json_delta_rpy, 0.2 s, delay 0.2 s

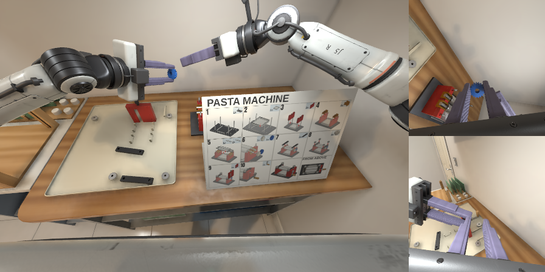R 603 41 279, 33 84 -42, 85 -46 -25, 27. L 591 106 244, 75 -50 -43, 39 -19 90, 29. Base. Camera 144 -1 490, 61 -1 -80, -2 -100 0

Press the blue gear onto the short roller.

{"right": {"position": {"x": 4.3, "y": 2.4, "z": -0.3}, "rotation": {"roll": 0.8, "pitch": -0.2, "yaw": -0.2}}, "left": {"position": {"x": 16.2, "y": 0.6, "z": 4.8}, "rotation": {"roll": -6.8, "pitch": 0.1, "yaw": 3.8}, "grip": 0.00}}
